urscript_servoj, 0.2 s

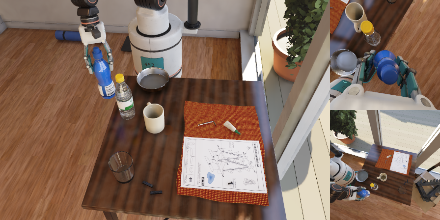R joints 18 2 127 11 76 -40, 505 -109 215, 28 10 -96, 35 -94 1, 63. Torso joints 231. Camera 1259 294 853, -65 -14 -75, -16 99 -5
servoj([0.3207, 0.0417, 2.2206, 0.1871, 1.3323, -0.7004])
rq_move(121)
set_torso([0.231])

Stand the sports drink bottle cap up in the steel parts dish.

servoj([0.2679, -0.0762, 2.2014, 0.1743, 1.3246, -0.6329])
rq_move(134)
